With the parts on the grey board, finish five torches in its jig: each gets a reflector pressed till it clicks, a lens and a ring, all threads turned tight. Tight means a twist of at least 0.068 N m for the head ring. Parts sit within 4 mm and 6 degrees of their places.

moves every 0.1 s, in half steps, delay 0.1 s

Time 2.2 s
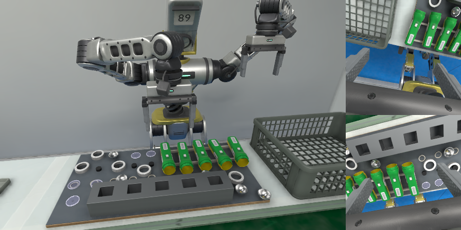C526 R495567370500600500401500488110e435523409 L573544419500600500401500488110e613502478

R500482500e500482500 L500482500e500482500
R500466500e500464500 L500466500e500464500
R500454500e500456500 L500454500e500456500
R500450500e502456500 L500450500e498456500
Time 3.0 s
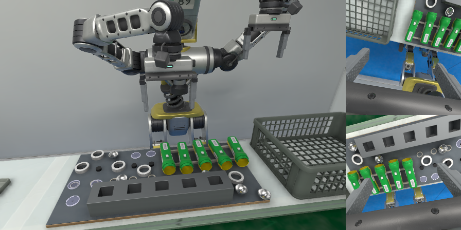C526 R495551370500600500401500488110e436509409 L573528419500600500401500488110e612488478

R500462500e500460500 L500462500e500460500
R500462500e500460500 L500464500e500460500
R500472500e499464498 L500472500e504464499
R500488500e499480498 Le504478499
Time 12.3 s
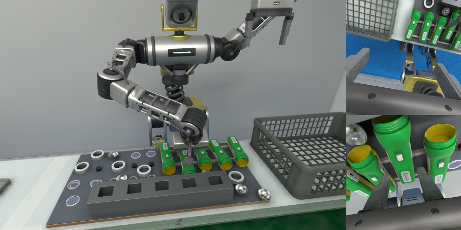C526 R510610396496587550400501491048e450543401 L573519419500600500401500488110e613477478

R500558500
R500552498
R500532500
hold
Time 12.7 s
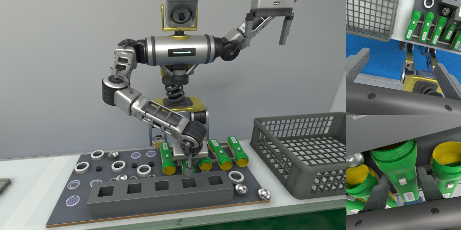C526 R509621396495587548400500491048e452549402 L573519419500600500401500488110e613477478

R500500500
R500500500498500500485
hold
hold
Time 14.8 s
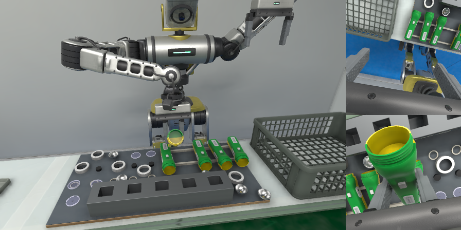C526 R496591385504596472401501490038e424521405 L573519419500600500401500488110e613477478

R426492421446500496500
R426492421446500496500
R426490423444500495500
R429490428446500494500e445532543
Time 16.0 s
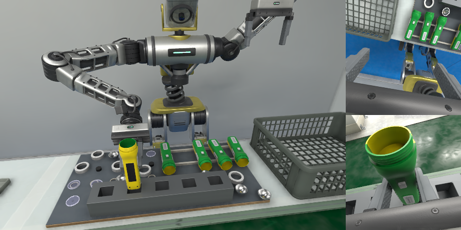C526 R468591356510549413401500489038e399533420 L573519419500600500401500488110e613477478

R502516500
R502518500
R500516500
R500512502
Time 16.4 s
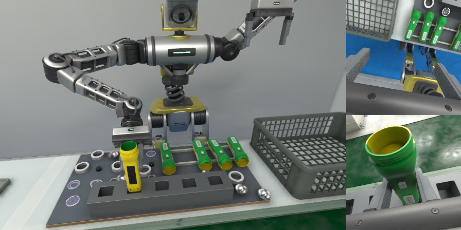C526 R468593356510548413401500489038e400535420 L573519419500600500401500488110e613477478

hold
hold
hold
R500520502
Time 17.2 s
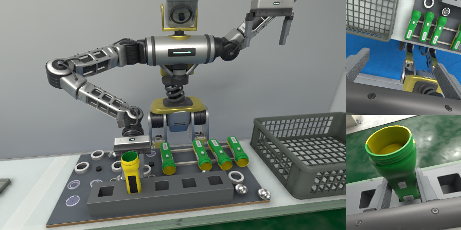C526 R468603356510548413401500489038e402539418 L573519419500600500401500488110e613477478

R500506502500500500513
hold
hold
hold
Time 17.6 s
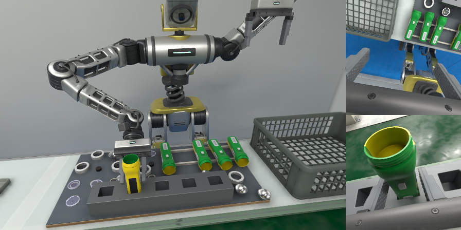C526 R468605356510548413401500489051e403540418 L573519419500600500401500488110e613477478

R500500500
hold
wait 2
R497490522
R495480546
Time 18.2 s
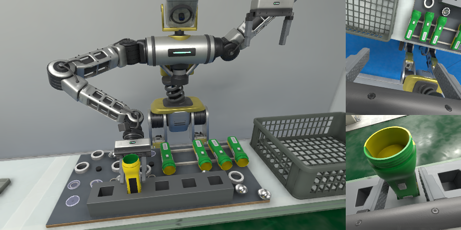C526 R468605356510548413401500489051e403540418 L573519419500600500401500488110e613477478

R493472566502500500500
R489472573508500502500e472482524
R484488558522500503500
R481506539536500504496
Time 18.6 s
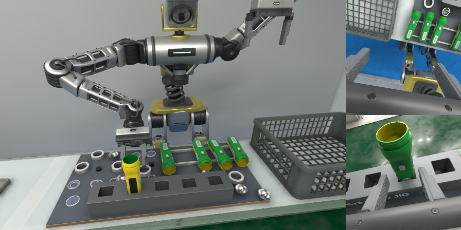C526 R466599369510551414401500488051e397538423 L573519419500600500401500488110e613477478

R477522521546500507500
R475532511550500506500
R476534507550500506500e503466497 Le500500502
R476532507552502506500
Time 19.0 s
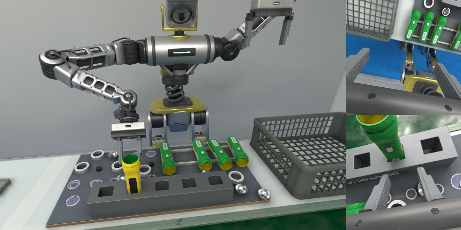C526 R462603375507575435401500488047e394532426 L573519419500600500401500488110e613477478

R477530509552502506500
R477530511552500506500
R475530511552500506500
R477526511550500506500
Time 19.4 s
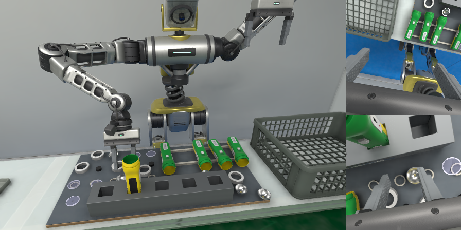C526 R456610377503595468401500489047e396526423 L573519419500600500401500488110e613477478

R483522510542500506500
R488516507530500503500
R493508504516500502500
hold
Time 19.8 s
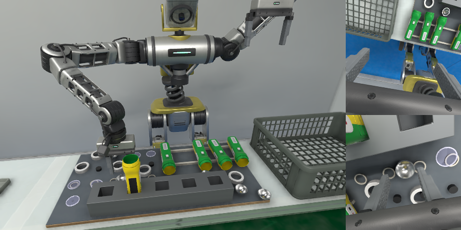C526 R452615378500600498401500489047e401527418 L573519419500600500401500488110e613477478

hold
hold
R500514500e508500494
R500530500
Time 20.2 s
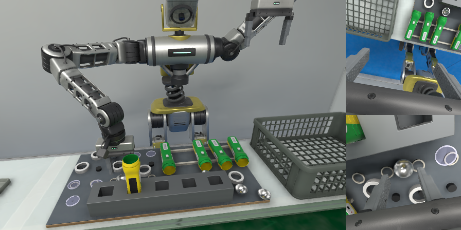C526 R452615379500600500401500489047e402527418 L573519419500600500401500488110e613477478

R500536500
R500532500
R500518500
hold
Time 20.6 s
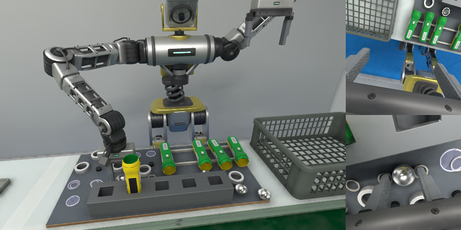C526 R452622379500600500401500489047e403529416 L573519419500600500401500488110e613477478

hold
R500500500500500500489
hold
hold
hold
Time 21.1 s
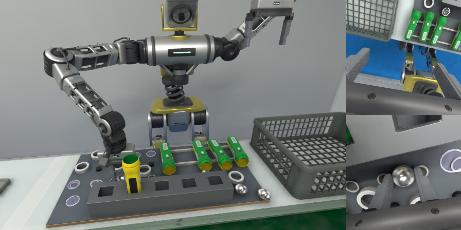C526 R452623379500600500401500489037e404529416 L573519419500600500401500488110e613477478

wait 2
R502472499
R505442495
R513410487e497460505
R525388481e503448503
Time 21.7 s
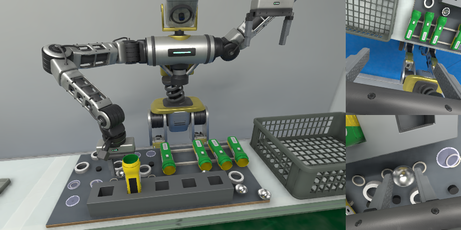C526 R453614378500600500401500489037e402527417 L573519419500600500401500488110e613477478

R530378478e510446500
R530380478
R529386474
R530400468
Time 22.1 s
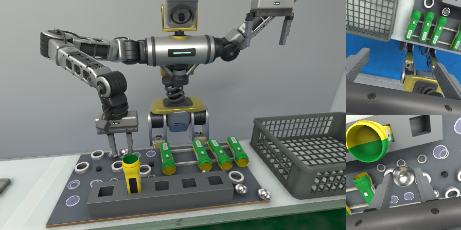C526 R459588373500600500401500489037e404516417 L573519419500600500401500488110e613477478

R533438456
R534478444
R527510447e549502468
R520524457
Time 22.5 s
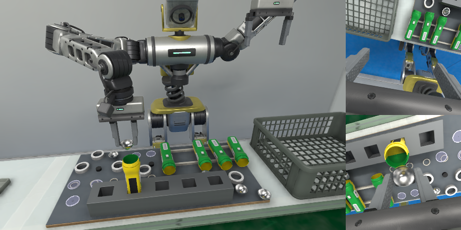C526 R466577363500600500401500489037e413512413 L573519419500600500401500488110e613477478

R510520476
hold
hold
hold
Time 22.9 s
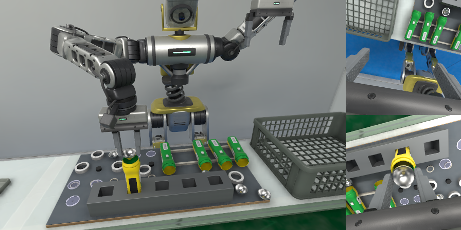C526 R468580359500600500401500489037e418513409 L573519419500600500401500488110e613477478

hold
R500512500
R500524500
R500528502
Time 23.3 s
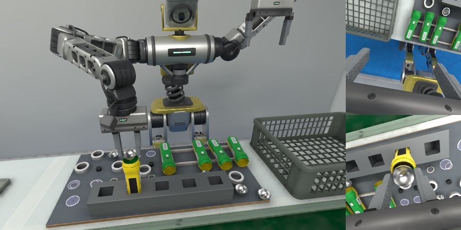C526 R468582359500600500401500489037e418513409 L573519419500600500401500488110e613477478

R500526502
R500516500
hold
hold
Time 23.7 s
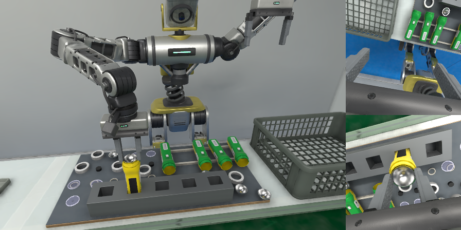C526 R468585359500600500401500489037e418515409 L573519419500600500401500488110e613477478

hold
R500504500500500500505
R500500500
R500496500
R500492500
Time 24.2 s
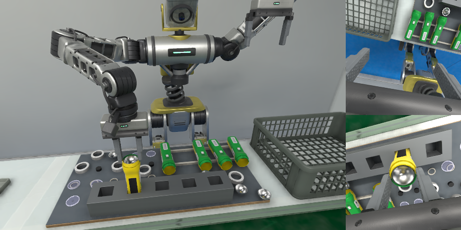C526 R468585359500600500401500489042e418515409 L573519419500600500401500488110e613477478

hold
hold
hold
R500500500500500500465
hold
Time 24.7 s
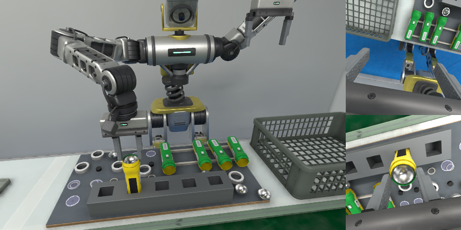C526 R468584359500600500401500489042e418515409 L573519419500600500401500488110e613477478

hold
hold
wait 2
R500502500
R500512500
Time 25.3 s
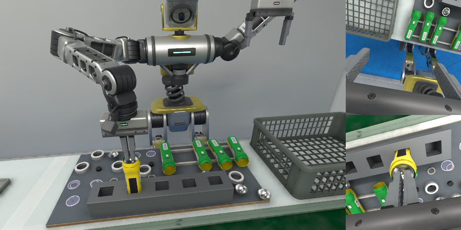C526 R468584359500600500401500489004e418515409 L573519419500600500401500488110e613477478

R500524500
R500530500
R500528502
R500526502502500500497
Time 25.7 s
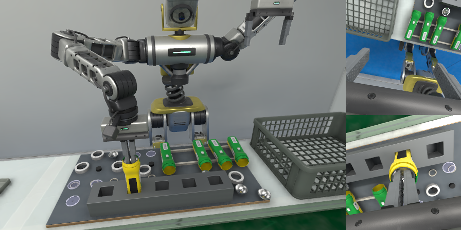C526 R468587359500600499401500489004e418516408 L573519419500600500401500488110e613477478

hold
R498510501502500500507e502496500
R500496502
R500494502
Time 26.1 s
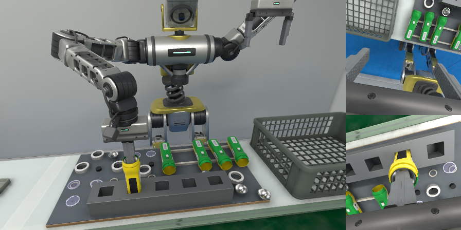C526 R468588359500600499401500489000e418516408 L573519419500600500401500488110e613477478

R500494502
R500482500500500500495
R500468500
R500474500
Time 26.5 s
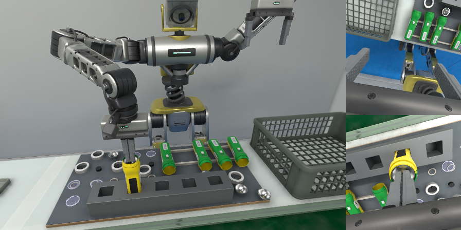C526 R468585359500600500401500489000e418515409 L573519419500600500401500488110e613477478

R500490500
hold
hold
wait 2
R500476510500504500500
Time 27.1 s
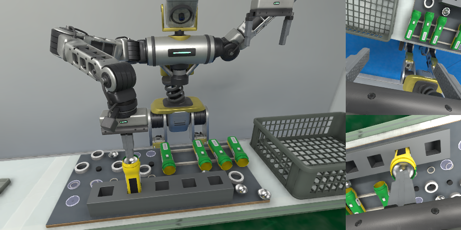C526 R468582359500600500401500489000e418514409 L573519419500600500401500488110e613477478

R496456524500508500500
R493464550500514500500
R489492573500520500540e455482533
R484534587500524500540
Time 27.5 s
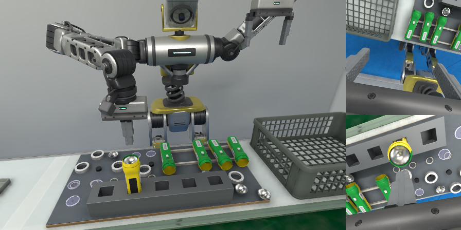C526 R467576367500600500400500497003e414511412 L573519419500600500401500488110e613477478

R483570590502524500529
R483588592502524499500
R483590592500524498500
R482588594500524500500e471528520
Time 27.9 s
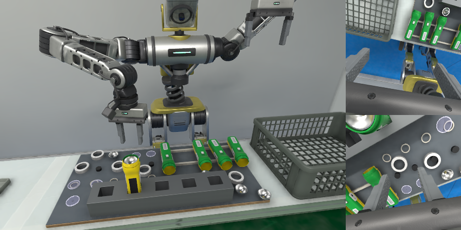C526 R463591387500600500401500515048e403514419 L573519419500600500401500488110e613477478

R482586594502524500500e476540517
R483586590502524500500e469558519
R483584589500522500500e470570522
R486566571500518500500e479554518
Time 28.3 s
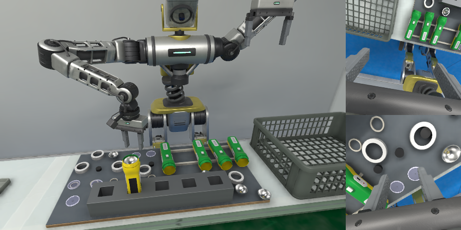C526 R459610407500600500405500533048e397524423 L573519419500600500401500488110e613477478

R491546549500512500500e489534514
R496524526500506500500
hold
hold
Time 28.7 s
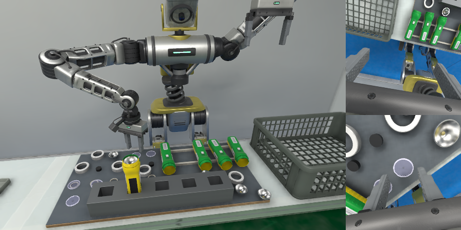C526 R458619416500600500408500540048e394532426 L573519419500600500401500488110e613477478

hold
R499516498
R499532498
R500538500
R500532500e504530501
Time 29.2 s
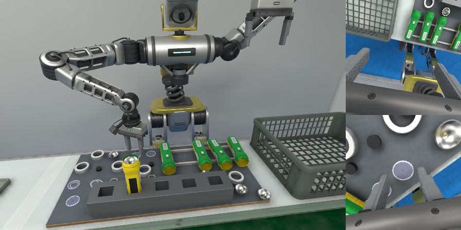C526 R458622416500600500408500540048e394534425 L573519419500600500401500488110e613477478

R500518500
hold
hold
R500502500500500500489
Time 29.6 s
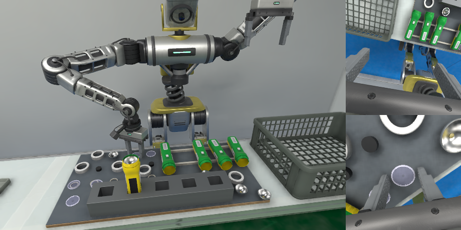C526 R458626416500600500408500540048e395537426 L573519419500600500401500488110e613477478

hold
hold
hold
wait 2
R502476492
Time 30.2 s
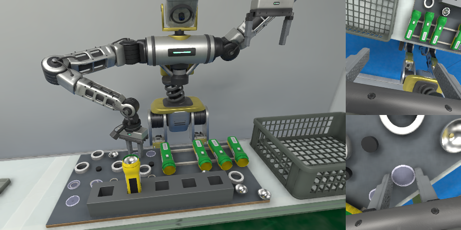C526 R458626416500600500408500540038e395537426 L573519419500600500401500488110e613477478

R504446482
R509416461
R512398439
R515390427e511446488
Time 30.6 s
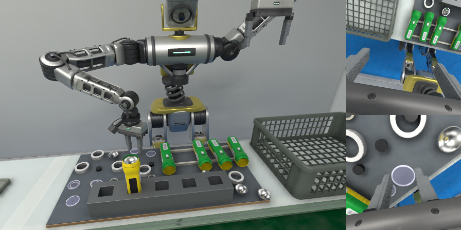C526 R458618413500600500408500540038e393533426 L573519419500600500401500488110e613477478

R515392427
R515394426
R516400422
R519422412
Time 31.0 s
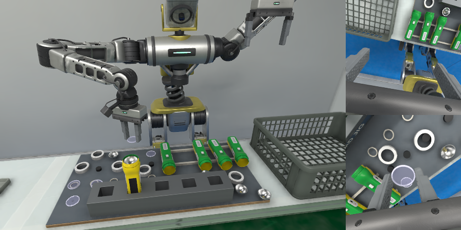C526 R462592396500600500408500540038e396522423 L573519419500600500401500488110e613477478

R518448404
R519478392e558486456
R518502387e564496453
R514514403e559506460
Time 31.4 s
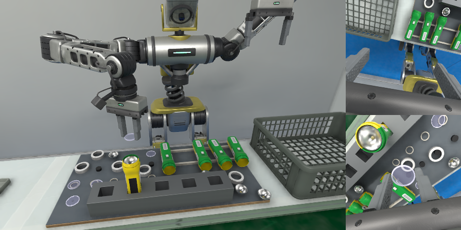C526 R466579375500600500408500540038e406518415 L573519419500600500401500488110e613477478

R508516430
R502512464
R501506488
hold
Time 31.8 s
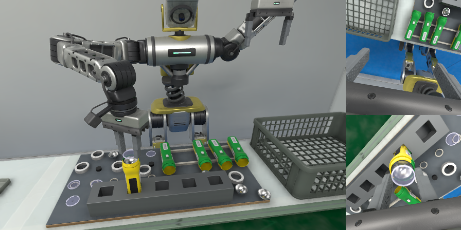C526 R468582359500600501408500540038e416519409 L573519419500600500401500488110e613477478

hold
hold
hold
R500512500
R500522498
